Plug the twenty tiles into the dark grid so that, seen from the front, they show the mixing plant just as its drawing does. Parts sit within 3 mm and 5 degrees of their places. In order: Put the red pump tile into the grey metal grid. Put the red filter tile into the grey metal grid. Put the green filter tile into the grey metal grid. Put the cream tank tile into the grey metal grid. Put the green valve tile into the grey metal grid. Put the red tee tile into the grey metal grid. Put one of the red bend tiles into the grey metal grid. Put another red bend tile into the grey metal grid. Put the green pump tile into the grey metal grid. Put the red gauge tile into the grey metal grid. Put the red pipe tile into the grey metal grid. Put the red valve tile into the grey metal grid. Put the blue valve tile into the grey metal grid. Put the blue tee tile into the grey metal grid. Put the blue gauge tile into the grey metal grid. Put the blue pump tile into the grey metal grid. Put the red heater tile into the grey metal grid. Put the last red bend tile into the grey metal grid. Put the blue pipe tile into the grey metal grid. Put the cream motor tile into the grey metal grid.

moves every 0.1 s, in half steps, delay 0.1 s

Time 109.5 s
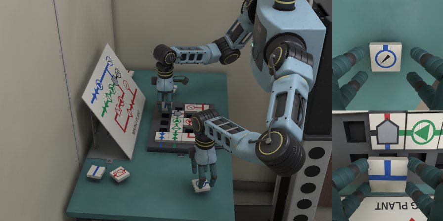C534 R505736612500600500492500400043t518471630i519530631m481530631r481471631e568697653 L536740511500600500521500402054t519535630i519465631m481465631r481534630e575663449

R502520499e493496504
R502516499e492494510
R501510502501500502500
R501504502
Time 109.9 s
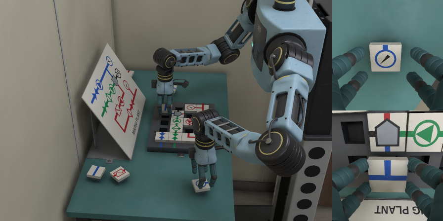C534 R505739612500600503492503400043t518471630i519530631m481530631r481471631e567696654 L536740511500600500521500402054t519535630i519465631m481465631r481534630e575663449

hold
hold
hold
L495504503
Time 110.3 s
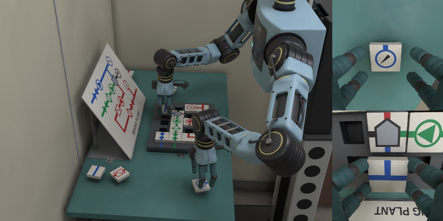C534 R505740612500600503492503400043t518471630i519530631m481530631r481471631e567696654 L536740511500600500521500402054t519535630i519465631m481465631r481534630e575663449

R503502501e493492509 L491512505500498500500
R503510501e493490511 L491524505
R501520502e492490514 L497534502
R501528502e492490514 L501536502
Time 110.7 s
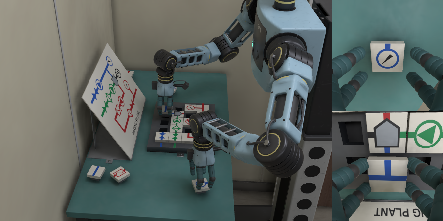C534 R505742612500600503492503400043t518471630i519530631m481530631r481471631e567695656 L535744512501600500522500402054t519535630i519465631m481465631r481534630e574666450

R501530502e490488515 L501530502
R503522501e493490511 L501518502
hold
hold
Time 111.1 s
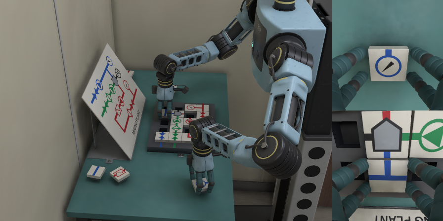C534 R505746612500600504492504400043t518471630i519530631m481530631r481471631e566693658 L535748512500600500522500402054t519535630i519465631m481465631r481534630e574668451

hold
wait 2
R503498501t500508499i500487497m500487497r500513497 L502500499t500495500i500505500m500505500r500495500
Rt501500500i500499500m500499500r500499500e492492507 L503498501
Rt500498500i500502500m500502500r500498500 L502480503i500505500m500505500
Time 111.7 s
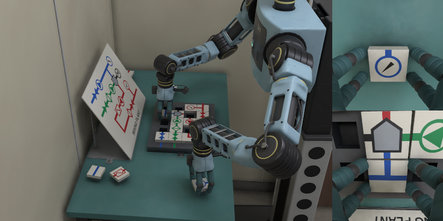C534 R505746612500600503492503400043t518470630i519530631m481530631r481470631e566693658 L535748512500600500522500402050t519533631i519467631m481466631r481533631e574668451

R501494502t500496500i500504500m500504500r500496500e488488512 L501458509t500495500i500505500m500505500r500495500
R502480503e489488513 L497436534500510500500t500498500r500496500
R506464506 L493426562500520500500t500492499i500514497m500514497r500487498
R511458519 L489436599500538500500t500486496i500523493m500523493r500478494
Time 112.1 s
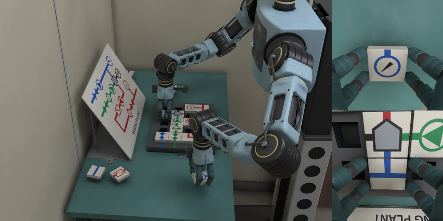C534 R505744612499600503492503400050t518467630i519533631m481533631r481467631e564692660 L534741515500600500519500402045t519531631i519469631m481469631r481530631e573667451

R519462533i500501500m500501500r500499500 L486454622500554500500t500484496i500526492m500525492r500475493
R527472545t500499500i500501500m500501500r500499500 L484476637500572500500t500484496i500524493m500524493
R529480553499500498500 L484488642500586500500e405554610
R532488553497500499500 L484496645500594500500
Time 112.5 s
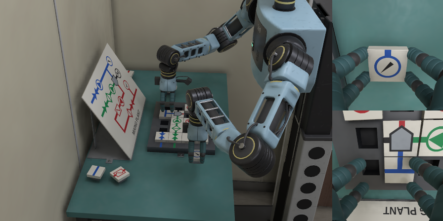C534 R509738618499600503492503400052t518466630i519534631m481534631r481466631e566689665 L532733535501600500485500401043t519530630i519471631m481470631r481529631e562676462

R532492553 L484496645501598502500
R532494553497500499500 L485498644501598502500
R532496553 L484498642501598502500
R532496553497500499500 L484498642501596502500
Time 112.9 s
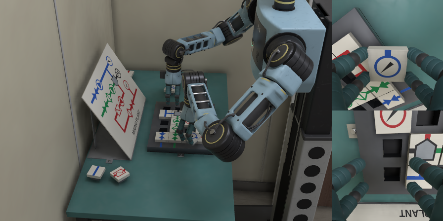C534 R514737627499600501492501400053t518465630i519534631m481534631r481466631e573686674 L529733561501600499433500425043t519530630i519471631m481470631r481529631e546682483

R532498553 L484498642501592502500
R530498550 L486498636503582501500
R528498544 L485498628503568501500
R520498530499500498500 L488498605503550501500
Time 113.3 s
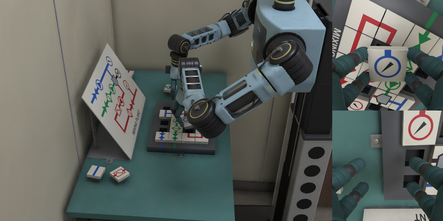C534 R519736636499600500492500400053t518465630i519534631m481534631r481466631e580680681 L526733585500600499405500470043t519530630i519471631m481470631r481529631e537680507

L491498580503532501500
L497498546503516501500
hold
hold
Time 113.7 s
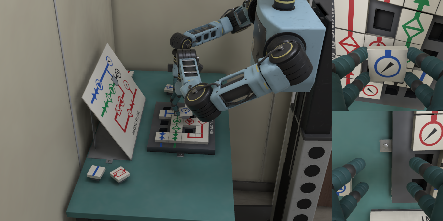C534 R521736639500600500492500400053t518465630i519534631m481534631r481466631e583677684 L525733598500600499401500489043t519530630i519471631m481470631r481529631e536676523

hold
L502498499503500501500
hold
hold
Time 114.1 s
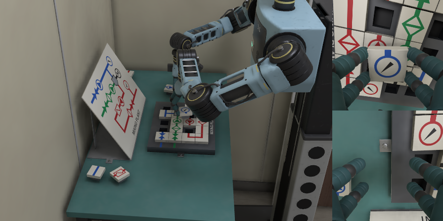C534 R521736639500600500492500400053t518465630i519534631m481534631r481466631e583677684 L525733599500600500401500489043t519530630i519471631m481470631r481529631e536676523

L501500497
hold
R502498496 L500500496
L500500496
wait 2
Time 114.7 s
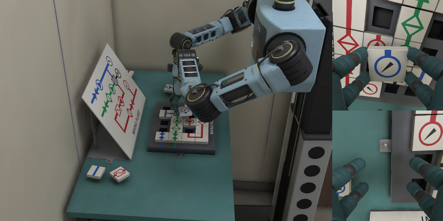C534 R521736639500600500492500400053t518465630i519534631m481534631r481466631e582677684 L524733598500600500401500489043t519530630i519471631m481470631r481529631e536676522

hold
R501498497e510524485
Re520546467
R502500496e529562450 L502498496
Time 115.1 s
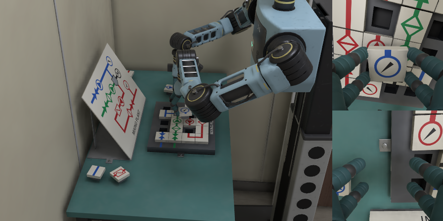C534 R520736639500600500492500400053t518465630i519534631m481534631r481466631e583678683 L524733598500600500401500489043t519530630i519471631m481470631r481529631e536676522

Re532566441
Re528560441
hold
hold
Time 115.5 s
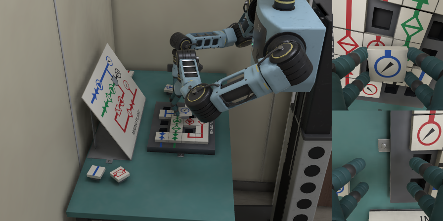C534 R521736639500600499492499400053t518465630i519534631m481534631r481466631e589690673 L524733598500600500401500489043t519530630i519471631m481470631r481529631e536676522

hold
hold
B501500499
B508498491
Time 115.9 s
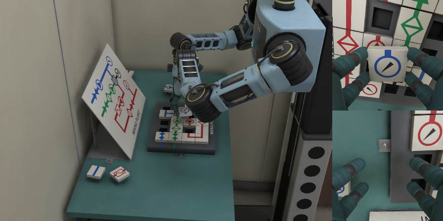C534 R521737639500600500492500400053t518465630i519534631m481534631r481466631e589691672 L524733598500600500401500489043t519530630i519471631m481470631r481529631e536676522

B520494478
B533490464
B542487455
B544486453
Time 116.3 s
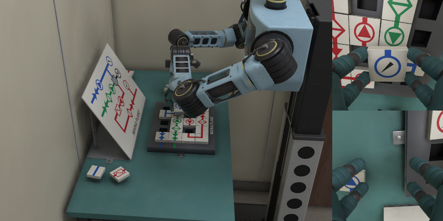C534 R517736648500600500484500401053t518465630i519534631m481534631r481466631e587691676 L517733608500600500400500497043t519530630i519471631m481470631r481529631e525676529

B539488458
B529491468
B516495482
R510494494
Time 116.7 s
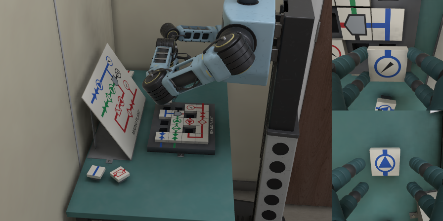C534 R510737665500600499473499404053t518465630i519534631m481534631r481466631e585691684 L506733624500600500400500508043t519530630i519471631m481470631r481529631e504676546

hold
hold
hold
hold
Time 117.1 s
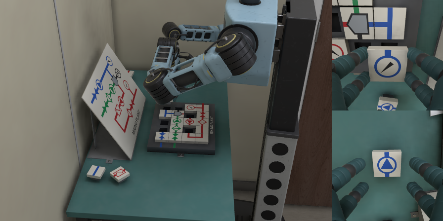C534 R511736664500600500473500404053t518465630i519534631m481534631r481466631e584691685 L507733624500600500400500509043t519530630i519471631m481470631r481529631e503676547

hold
hold
hold
Lr500475492
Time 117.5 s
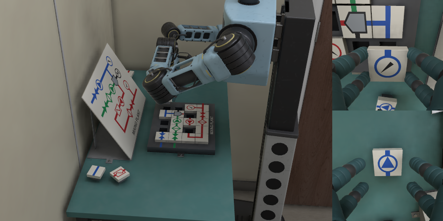C534 R511737665500600500473500404053t518465630i519534631m481534631r481466631e584691685 L506733624500600500400500509043t519530630i519471631m481470631r481529631e503676547

hold
hold
hold
R501504499 L501508499
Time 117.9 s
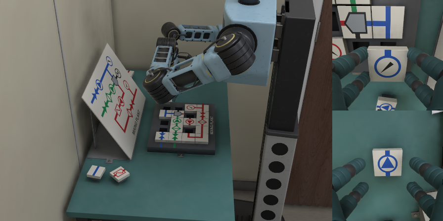C534 R511737665500600500473500404053t518465630i519534631m481534631r481466631e584691685 L506733624500600500400500509043t519530630i519471631m481470631r481529631e503676547

R500510497e497492508 L501518501
R499514499e495490512 L501526501500498500500
R499516499e494488514 L501526504
R500516500 L501526501
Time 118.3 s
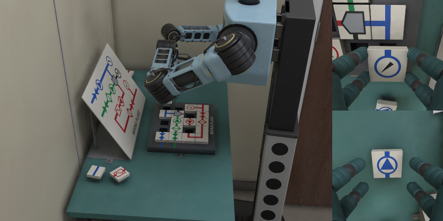C534 R511738665500600500473500404053t518465630i519534631m481534631r481466631e584690686 L506736625500600500400500508043t519530630i519471631m481470631r481529631e504677548

R500518500 L501526499
R500524497501498501500 L500526497
R500532497 L501528499
R501534499 L501530499
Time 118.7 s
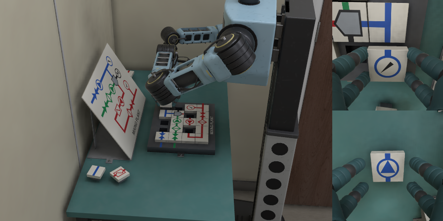C534 R510743665500600500473500404053t518465630i519534631m481534631r481466631e584689686 L506742625500600500400500508043t519530630i519471631m481470631r481529631e505679549

R501530499500500500500 L503532497
R501518499 L503522497
hold
L500502497
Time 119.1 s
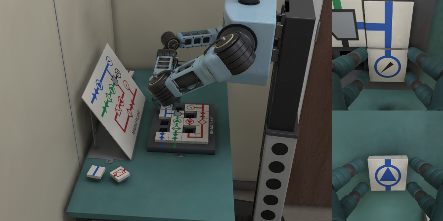C534 R510747665500600500473500404053t518465630i519534631m481534631r481466631e584690685 L506746625500600500400500508043t519530630i519471631m481470631r481529631e506680549

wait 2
R501500499t500505500i500495500m500495500r500505500 Lt500492499i500513498m500512498r500487497
R501502499 L501498499t500501500i500501500m500501500r500501500
Rr500505500 L501496499t500502500i500498500m500498500r500502500
Rt500500501i500499500m500499500r500505500 L502492496t500504500i500496500m500496500r500504500
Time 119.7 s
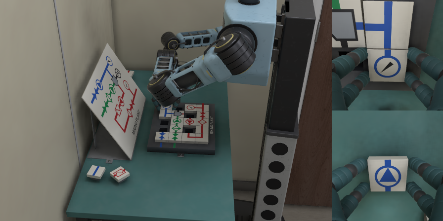C534 R510748665500600500473500404047t518468630i519532631m481532631r481468631e584690685 L506746625500600500400500508044t519530631i519470631m481470631r481530631e506680549

Rt500505500i500491499m500492499r500509499 L500476492
R502496496t500512498i500482496m500482496r500518496 L498462483
R500478494t500517495i500474492m500474492r500525492 L487456450500502500500
R501458486500498500500 L479460411500504500500i500499500r500501500
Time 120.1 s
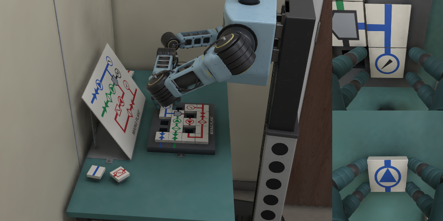C534 R510748665500600500473500404044t518470631i519530631m481530631r481470631e584690685 L506743624500600500400500508051t519534631i519467631m481466631r481533631e505679548

R496442460500490500500t500515496e477492510 L468472375500510500500t500501500i500499500m500499500r500501500
R492438429500478500500e457484518 L464484352500516500500
R492452402500460500500e440488511 L460492342499526499500i500499500r500501500
R493468388500444500500e429492502 L460498339499532499500
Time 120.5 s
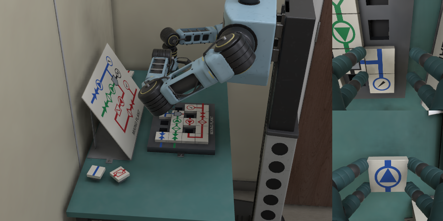C534 R510739659500600500479500402043t518471630i519530631m481530631r481471631e581689687 L501737606499600501401499513052t519534631i519466631m481466631r481534631e499677529

R494484382499424499500e421500487 L460500339497536500500
R492492378499410499500e416504476 L463500339497538500500
R492496375499402499500e409500471 L462500338497540500500
R492498375500398500500e410502460 L460500339499540499500
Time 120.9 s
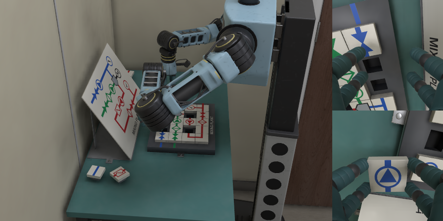C534 R508736640500600501519501402042t518471630i519530631m481530631r481471631e568688686 L494737579499600501405499532053t519535631i519465631m481465631r481534631e500671503

R492498375500398500500e409498453 L459500338499540499500
R491498376497398500500e407492447 L459500341497538500500
R492498378497398500500e410490439 L456500343497538500500
R492500378497402500500 L448498350497536500500
